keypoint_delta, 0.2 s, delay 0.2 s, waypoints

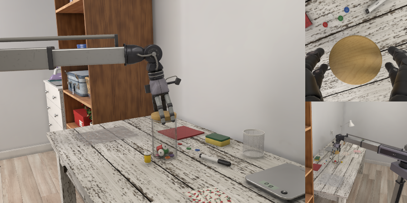R 35 286 1146, 16 99 3, 16 0 -99, 122, tips 19 -69 146, 18 69 146, -18 69 147, -18 -69 146. Camera 458, -1 20 98, 100 4 0

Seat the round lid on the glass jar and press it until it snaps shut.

R465488494570477507569477516t500499500i500500500m500500500r500501500
